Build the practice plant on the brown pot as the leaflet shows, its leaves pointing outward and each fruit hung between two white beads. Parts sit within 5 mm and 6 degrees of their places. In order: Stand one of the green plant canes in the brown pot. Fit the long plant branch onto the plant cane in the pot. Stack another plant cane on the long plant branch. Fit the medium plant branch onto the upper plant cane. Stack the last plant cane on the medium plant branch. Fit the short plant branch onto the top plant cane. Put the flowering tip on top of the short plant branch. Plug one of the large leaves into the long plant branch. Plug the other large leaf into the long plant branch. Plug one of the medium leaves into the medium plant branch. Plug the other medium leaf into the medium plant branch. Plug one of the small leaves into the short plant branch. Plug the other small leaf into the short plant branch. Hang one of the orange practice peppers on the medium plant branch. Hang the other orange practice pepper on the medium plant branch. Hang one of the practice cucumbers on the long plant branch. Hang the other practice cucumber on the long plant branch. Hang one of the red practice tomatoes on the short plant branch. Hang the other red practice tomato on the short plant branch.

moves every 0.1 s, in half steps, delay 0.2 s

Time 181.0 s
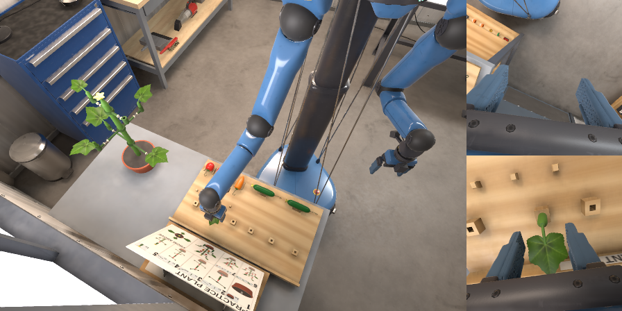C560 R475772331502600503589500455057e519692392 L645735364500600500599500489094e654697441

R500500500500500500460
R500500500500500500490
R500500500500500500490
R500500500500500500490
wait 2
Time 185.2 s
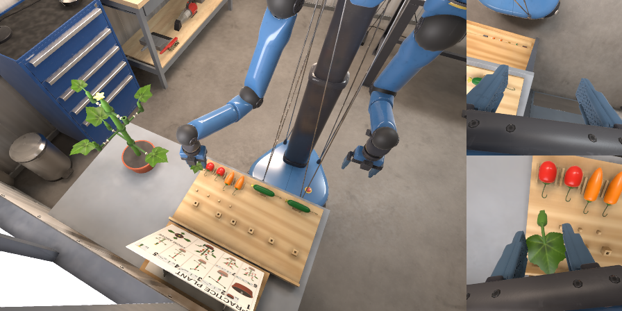C560 R452742388503600502598498482049e511696438 L612735368500600500591500458094e645697438

B481487433
B483488440
B486489449
B489491459
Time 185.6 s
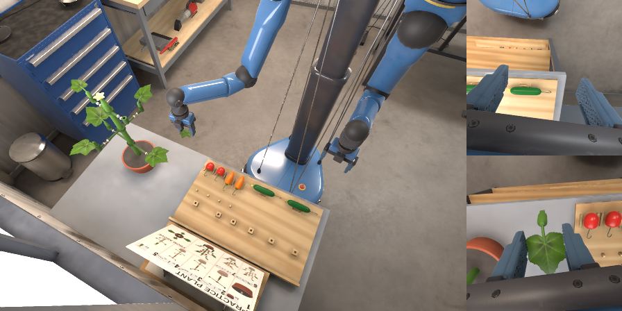C560 R440742429503600501592498462049e508696465 L593735376500600500580500440094e639697437

B493494472
B497497485
hold
hold
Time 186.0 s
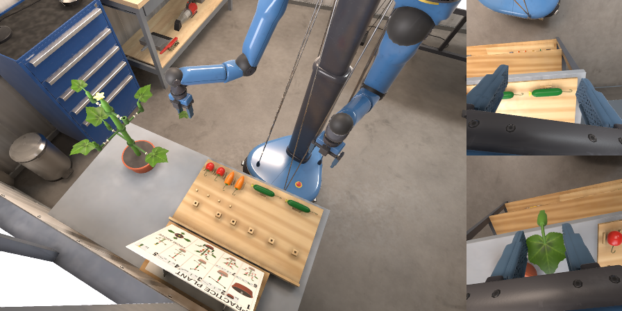C560 R437742447503600500589498454049e509696477 L585734381500600500574499433094e637697437

hold
hold
hold
hold
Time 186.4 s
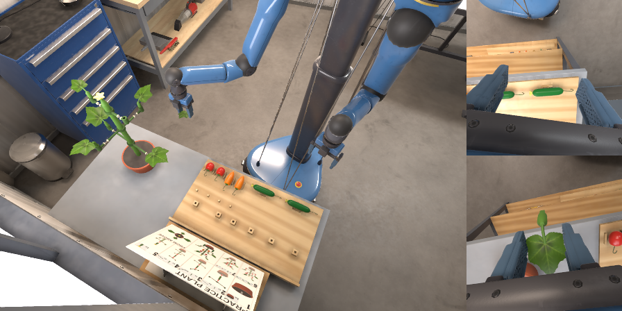C560 R438742446503600501589498454049e509696477 L585735380500600500574500433094e636697437

hold
hold
hold
R492486480499488501500
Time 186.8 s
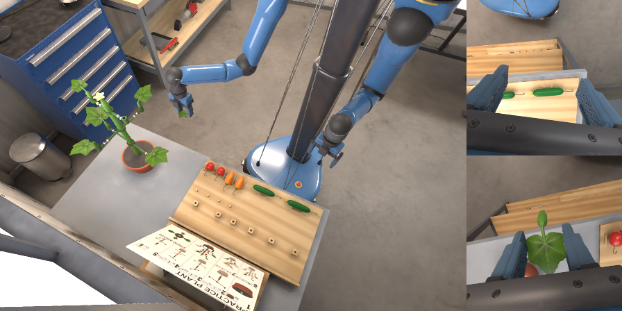C560 R437742447503600501589498454049e509696477 L585735380500600500574500433094e636697437

R482470460497476506500
R472454441496470507500
R469444428494466505500
R465436421496462504500
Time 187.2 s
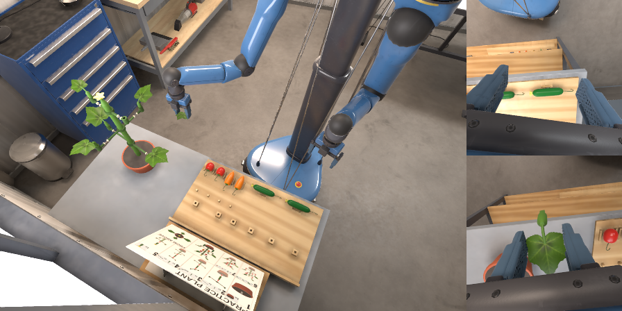C560 R434736439500600499595500467049e505694473 L585735380500600500574500433094e636697437

R466434420496462504500
R468432418494464503500
R468432421494464503500
R469430422494462503500
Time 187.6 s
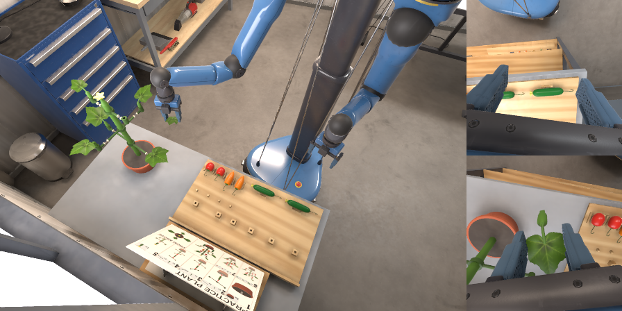C560 R426722421498600495600502495049e494686463 L585735380500600500574500433094e636697437

R470430424494462503500
R472430425493464501500
R473432427493464501500
R474430431496464501500
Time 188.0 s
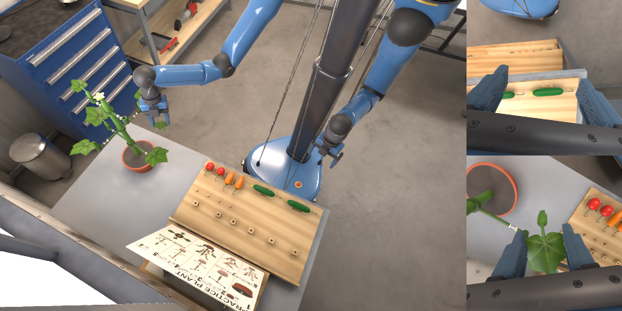C560 R420707404499600490597503524049e483674452 L585735380500600500574500433094e636697437

R477428434496462501500
R477424440496462501500
R475420447496464501500
R473412459497464503500
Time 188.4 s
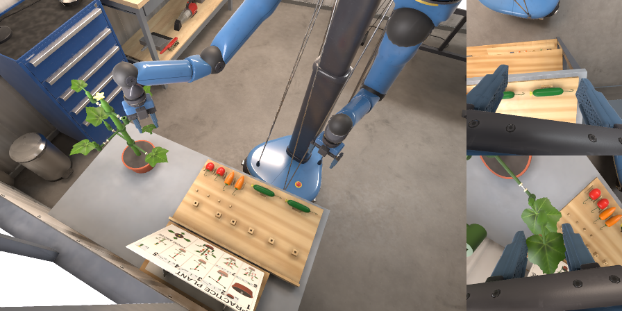C560 R414691389502599487586505551049e475657442 L585735380500600500574500433094e636697437

R470408473500462503500
R463412501506464500500
R458422528510470502500
R460450542513476505500
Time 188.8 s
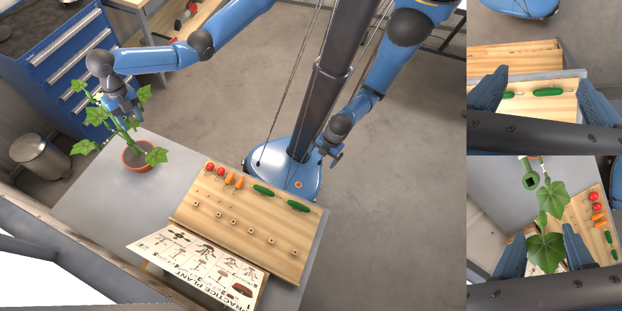C560 R407672384504599489568505573049e467634436 L585735380500600500574500433094e636697437

R467478544513482505500
R481500529508490503500
R494510508
hold
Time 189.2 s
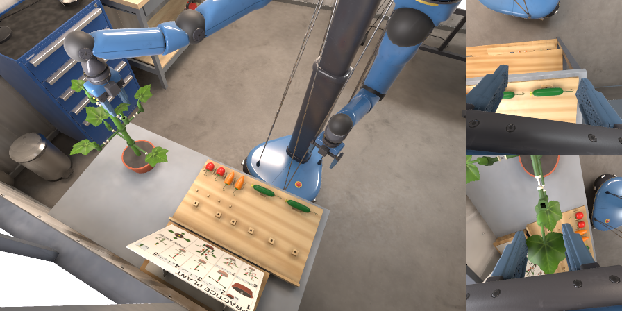C560 R400665392503600498557500582049e463624438 L585735380500600500574500433094e636697437

hold
R501500499
hold
hold
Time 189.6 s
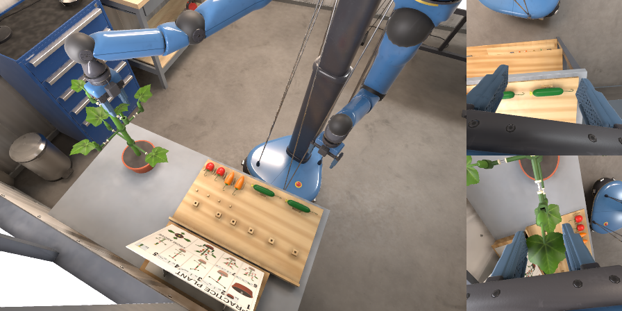C560 R400666392502600498557500582049e463625437 L585735380500600500574500433094e636697437

R500504503499498499500
R500508503499496499500
R500510500
R500508500
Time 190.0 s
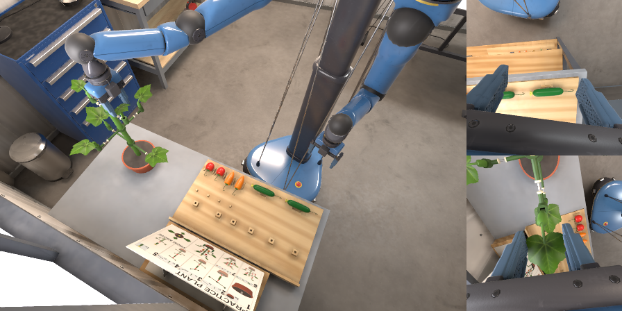C560 R400667392503600497556500583049e463625438 L585735380500600500574500433094e636697437

R500508500
R500510500
R501518499
R501522499
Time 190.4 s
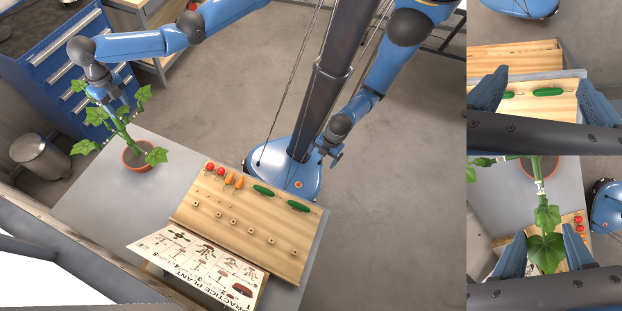C560 R400670392503600497556500583049e463626438 L585735380500600500574500433094e636697437

R500518500
R500510500
R503508500503502503500
R504506499504502507500
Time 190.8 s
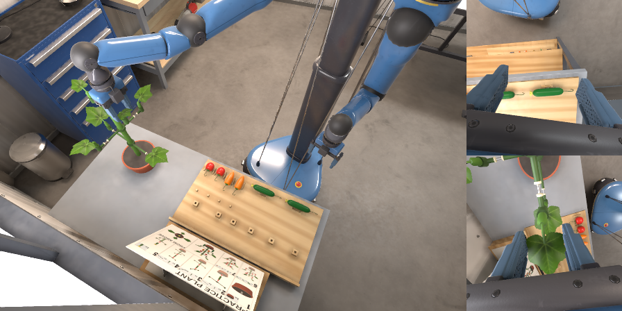C560 R400674392503600498556500583049e464628438 L585735380500600500574500433094e636697437

hold
hold
hold
R500500500
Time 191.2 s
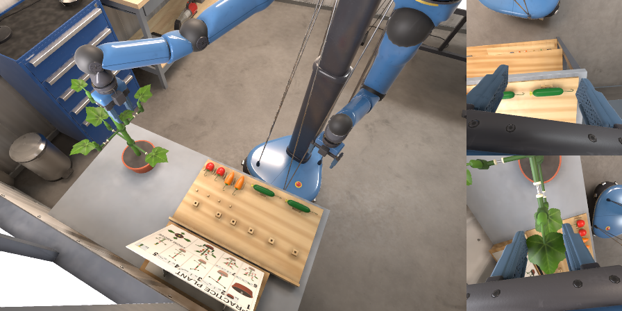C560 R401674391500600499557501582049e465631437 L585735380500600500574500433094e636697437

R500500500500500500511
hold
hold
hold
hold
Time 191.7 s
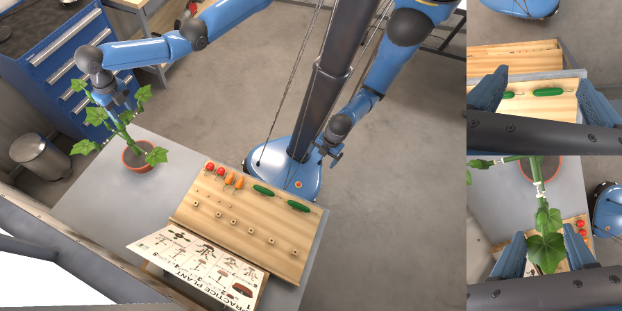C560 R401675391500600499557500582060e465631437 L585735380500600500574500433094e636697437

hold
R500490500
R500480500
R500464500
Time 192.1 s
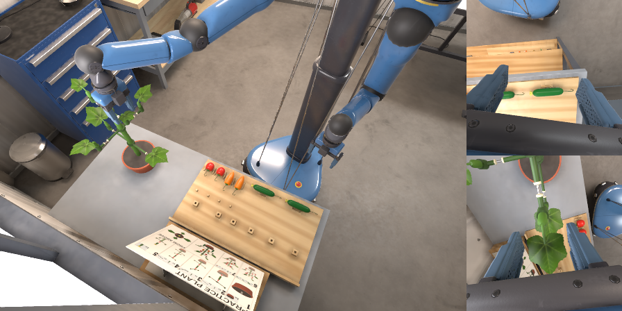C560 R401674391500600499557500582060e465631437 L585735380500600500574500433094e636697437

R502452496
R510440472487502504500
R520436446471506507500
R539468431468512510500
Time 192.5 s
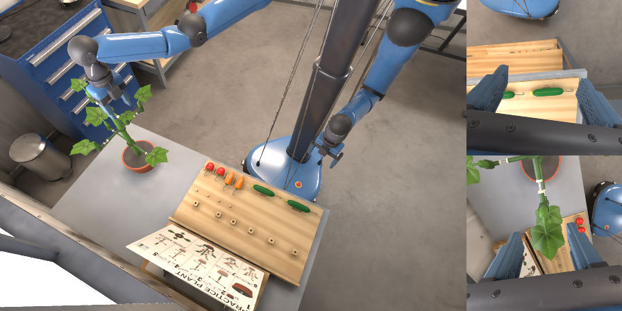C560 R402664389499600495557505582060e465627436 L585735380500600500574500433094e636697437

R559508429473518509480
R570542443480524508500
R572560463484530506500
R573572484488532505500
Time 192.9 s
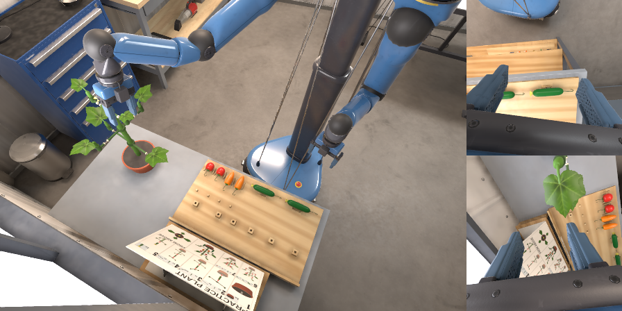C560 R413663375489597476566525571060e473645434 L585735380500600500574500433094e636697437

R572574501491534503500
R570574514493534501500
R569574521494534500500
R567574528494534500500
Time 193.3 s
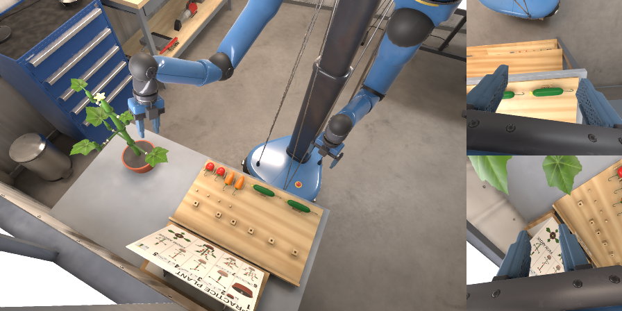C560 R429679374480594473581532549040e488668438 L585735380500600500574500433094e636697437

R568574532496534498500
R567574536496534498500
R564572539497532500500
R565572541497530497500
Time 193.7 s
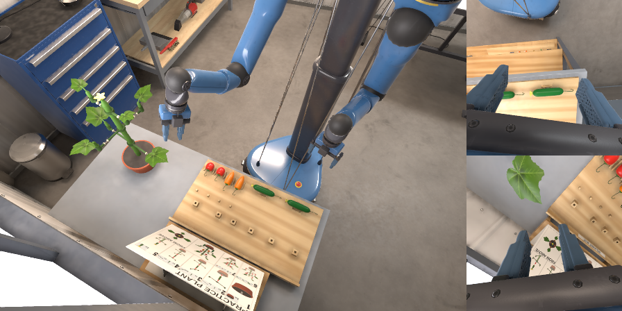C560 R444696381473593475591533525040e503684447 L585735380500600500574500433094e636697437

R566572542497530497500
R563572545496530498500
R562574543496528496500
R564574542495528494500
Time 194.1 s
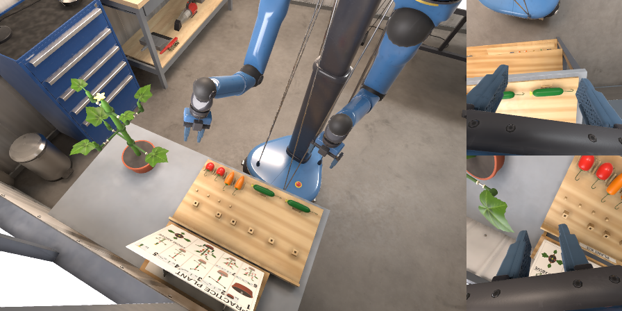C560 R458711390468593479595533502040e517695460 L585735380500600500574500433094e636697437

R564574542495530494500
R562576540495528494500
R562578540493528493500
R562578538492528491500
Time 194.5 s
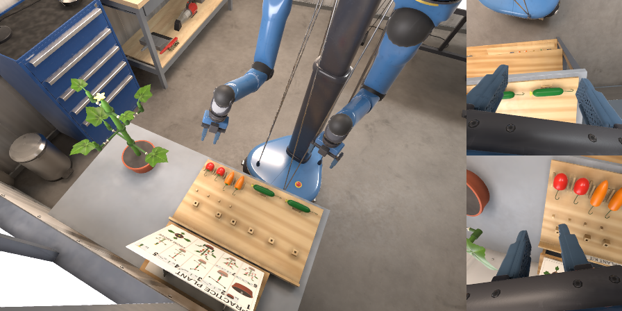C560 R472728399468593482594528480040e529700475 L585735380500600500574500433094e636697437

R562578535493528490500
R561578533492528488500
R555576530491528487500
R547566524491524487500
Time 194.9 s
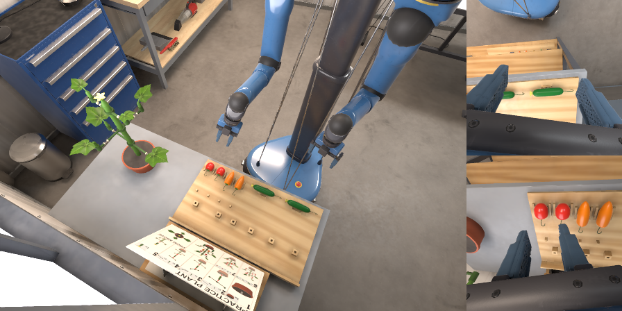C560 R486746407471594484589520458040e537702488 L585735380500600500574500433094e636697437

R538552517492518488500
R521528508496508493500
hold
hold
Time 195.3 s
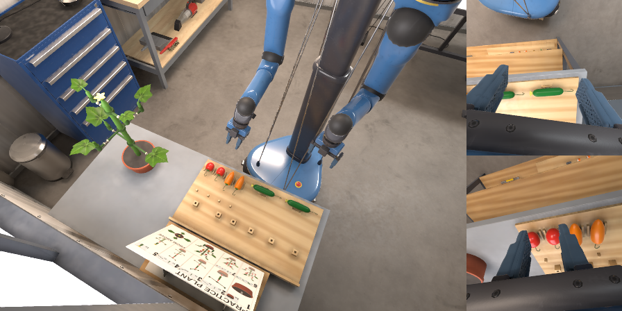C560 R494757411476595482583511446040e540701495 L585735380500600500574500433094e636697437

hold
hold
hold
hold
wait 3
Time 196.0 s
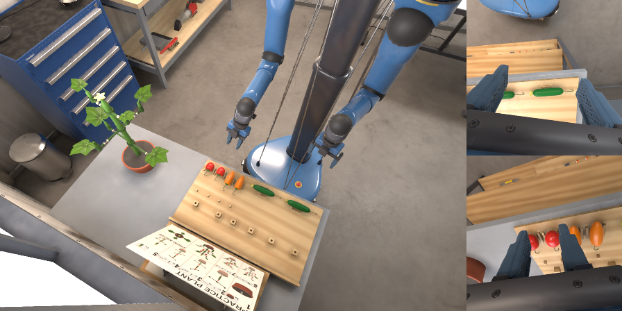C560 R494757411477596482583510446040e540701495 L585735380500600500574500433094e636697437

B502498504
B508492516
B516483532
B524475547
B530471558
B533468565
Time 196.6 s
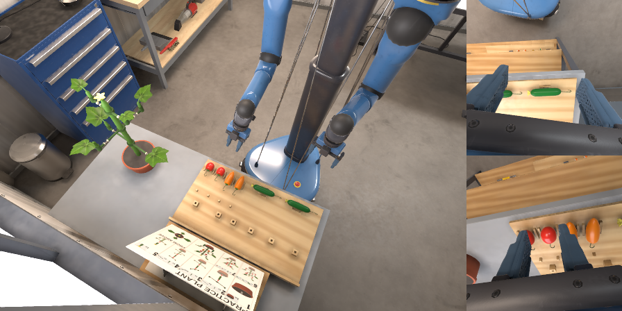C560 R492756404477595480587511452040e529701490 L585735380499600500579500438094e630697441

B534467566
B532469562
B527474553
B520481541
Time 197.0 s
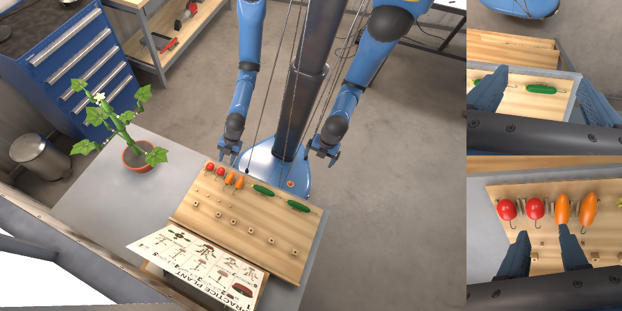C560 R484757384482596477595510470040e505701475 L580735378500600500589500455094e614697447

B512488526
hold
hold
hold
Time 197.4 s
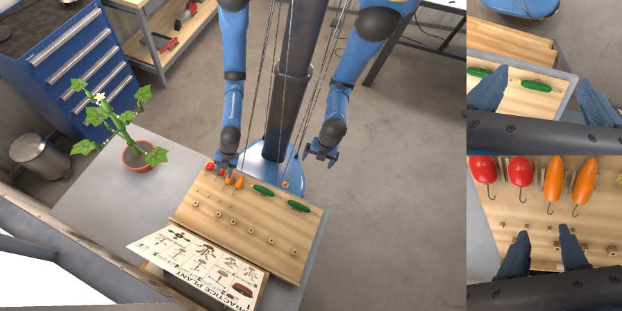C560 R483757372485596475597510480040e496701467 L579735376500600500593500464094e607697449

hold
hold
hold
R504522510497510497500
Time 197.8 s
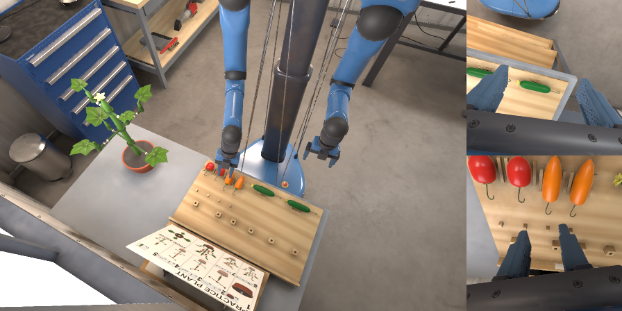C560 R484757373484596475597511480040e497701467 L580735377500600500593500464094e607697449

R515542522493520496500
R519548526490524493500
R517544525489524491500
R515540519490522493500
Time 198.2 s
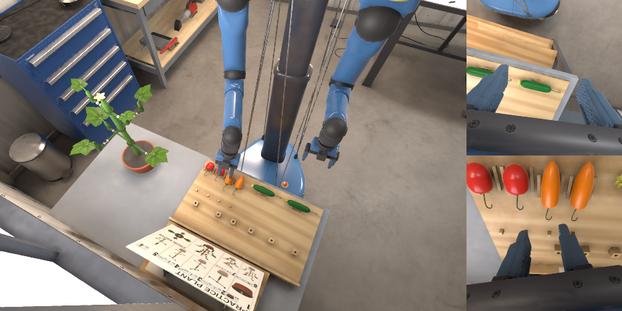C560 R485763375484595473595507470040e496701472 L579735377500600500593500464094e607697449

R509534513492518494500
R504520507
R501506501
R501500499500500500500
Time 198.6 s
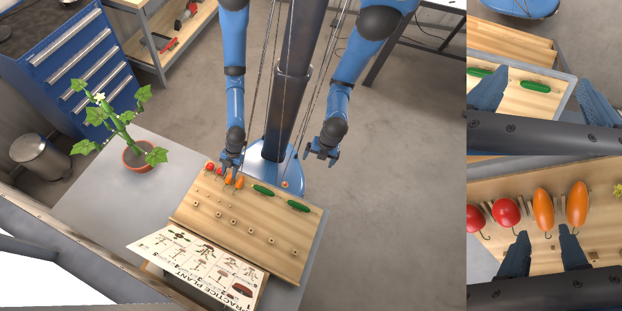C560 R488771379485594469590500456040e496700476 L580735377500600500593500464094e607697449

hold
R500502500
R500514497
R500528492
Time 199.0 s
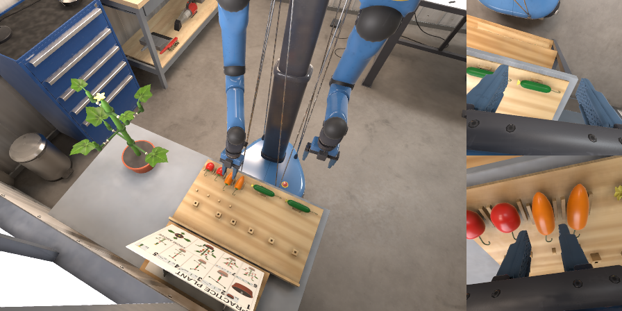C560 R489772379485594469590500456040e496700475 L580735377500600500593500464094e607697449

R496536487
R495538488
R495528491
R497518494
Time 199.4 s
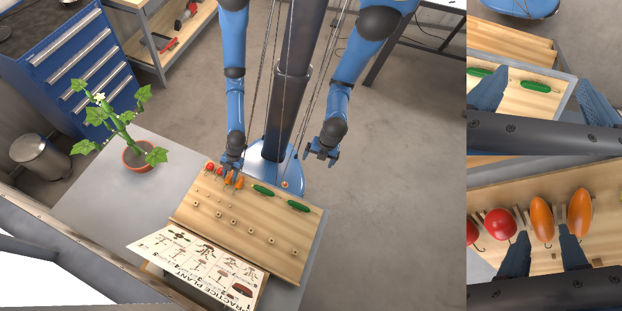C560 R488778377485594469590500456040e496701471 L580735377500600500593500464094e607697449

hold
R500502500
R499500501500502500460
hold
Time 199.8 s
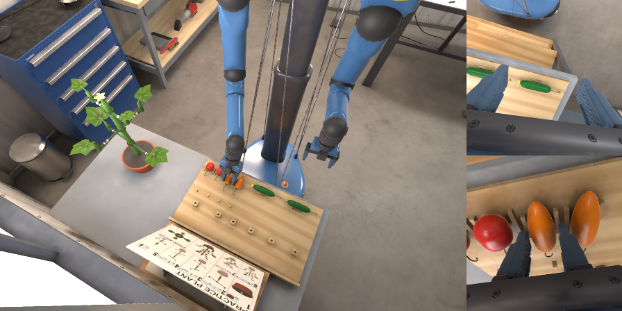C560 R488782376485594469590500456040e496701470 L580735377500600500593500464094e607697449

R500498500500500500500
hold
hold
hold
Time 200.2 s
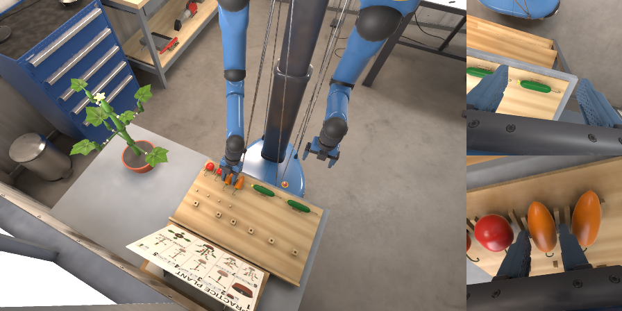C560 R487782376485594469589500455031e496701470 L580735377500600500593500464094e607697449

R500500500
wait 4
R501500499
hold
hold
hold
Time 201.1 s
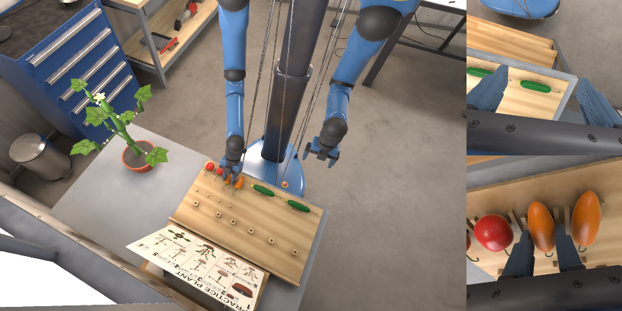C560 R488782376485594469589500455031e496701470 L580735377500600500593500464094e607697449

R500492500
R500482500
R500468500
R494456500500498500500
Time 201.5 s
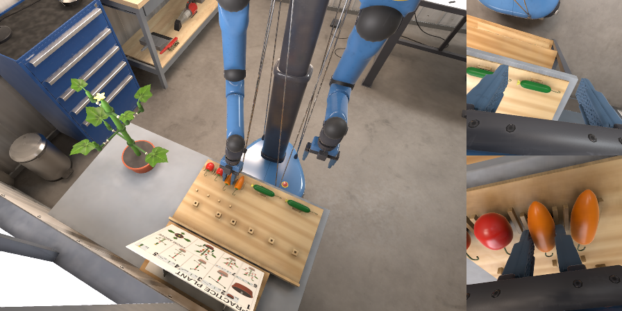C560 R488780376485594469589500455031e496701470 L580735377500600500593500464094e607697449

R468444495496490496500
R437440485492484494500
R413462477487482495500
R399492474486484499500
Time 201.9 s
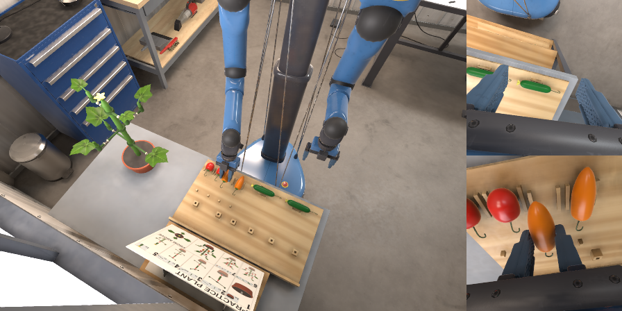C560 R481768374490593466592496461031e498701473 L580735377500600500593500464094e607697449

R395514481483488502500
R394524489480490505500
R395528502476494506500
R396526515474498508500
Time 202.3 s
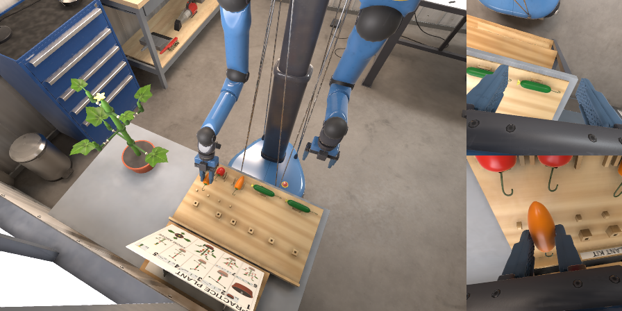C560 R458770370494588453596491472031e499701466 L580735377500600500593500464094e607697449

R400520527471500510500
R404514538468502510500
R409504546467504512500
R417494555468506513500
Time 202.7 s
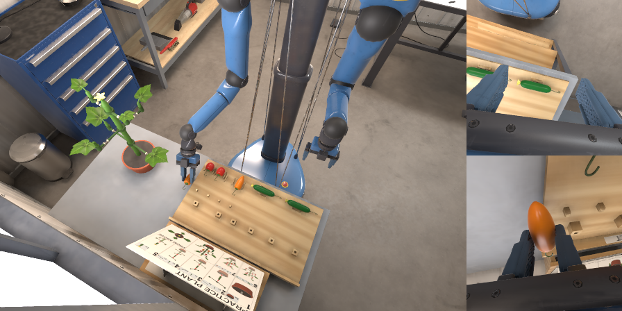C560 R436774375490575434597491475031e498702462 L580735377500600500593500464094e607697449

R427484560467508514500
R436474560466508513500
R443466559466510513500
R448460556465510516500
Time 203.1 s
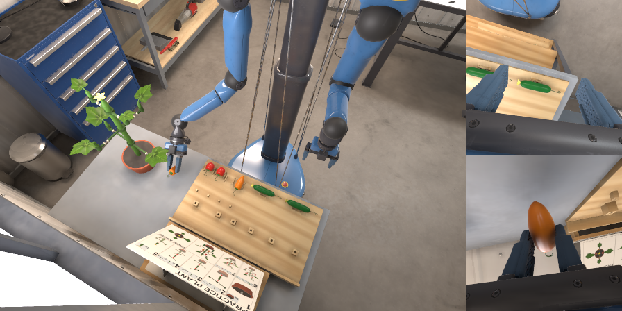C560 R419770388480554418596493472031e497702461 L580735377500600500593500464094e607697449

R454456556467510517500
R458450555468510516500
R463446551468512516500
R466444548467512517500
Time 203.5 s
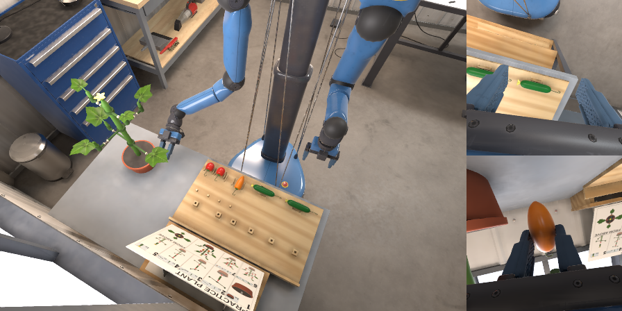C560 R408761401469529410594497466031e495702460 L580735377500600500593500464094e607697449

R469442548467514517500
R471440546468514516500
R474440540470514517500
R476440536470516517500
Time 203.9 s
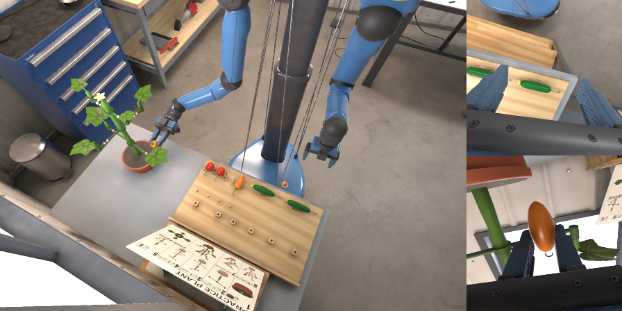C560 R401748412457502410590499457031e492701461 L580735377500600500593500464094e607697449

R479442530470516517500
R482448525472516517500
R485458519475514515500
R487470515480510511500
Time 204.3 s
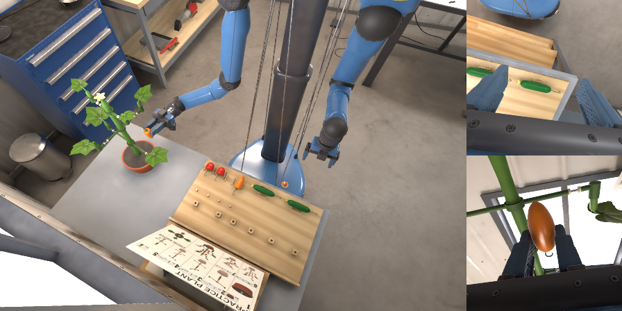C560 R396735419448476418585501447031e491701461 L580735377500600500593500464094e607697449

R481484515488506505500
R472494520
R467498523
R465496524
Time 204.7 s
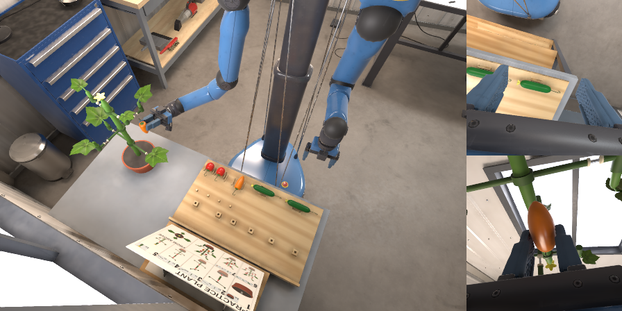C560 R392731423446466423582499442031e486701462 L580735377500600500593500464094e607697449

R474488519
R485482511
R496478504
R503474497
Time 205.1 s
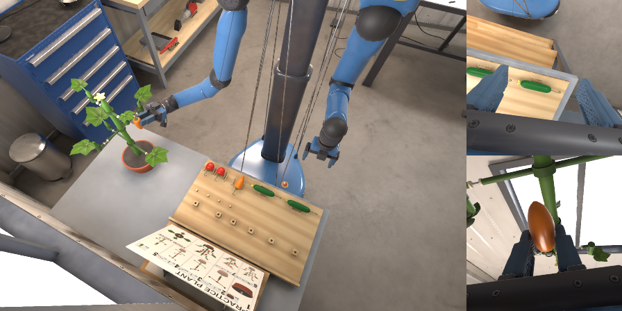C560 R386729427446466423582499443031e481700463 L580735377500600500593500464094e607697449

R509476495
R510482493
R507490496
hold
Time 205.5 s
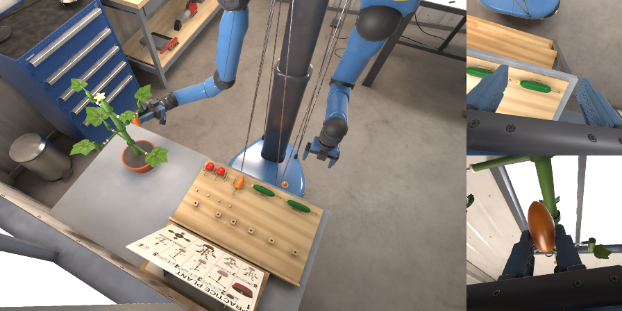C560 R388724426446466423582499443031e486701462 L580735377500600500593500464094e607697449

hold
R503502497
R507504496500500503500
R510506493
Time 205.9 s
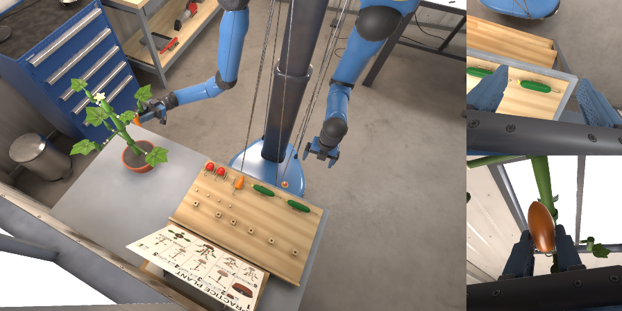C560 R388724425446466423582499443031e487701462 L580735377500600500593500464094e607697449

R510508493
R506512495
R503512497
R500508500
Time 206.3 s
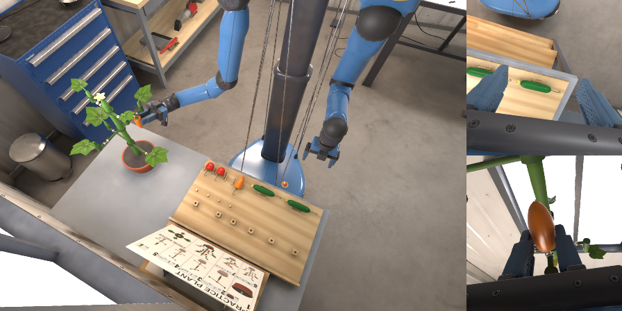C560 R390726424446465423582500442031e487701462 L580735377500600500593500464094e607697449

R500504500
hold
hold
R500500500500500500511
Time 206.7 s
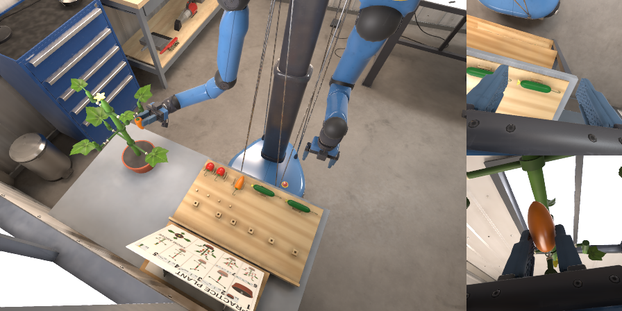C560 R390727424446466423582500442031e486701462 L580735377500600500593500464094e607697449

hold
hold
hold
hold
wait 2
